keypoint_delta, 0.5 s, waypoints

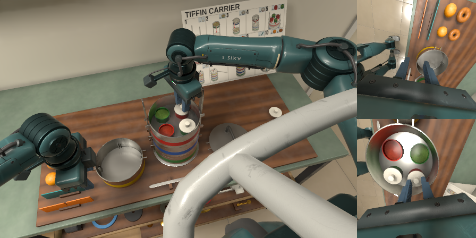R 3 547 418, 1 100 1, -56 0 83, 24. L -232 552 200, 1 100 1, -23 0 97, 36. Base. Camera 748, -1 83 55, 100 2 0

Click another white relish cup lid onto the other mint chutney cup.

R551470555488500495511500506 L500500500 B500500500
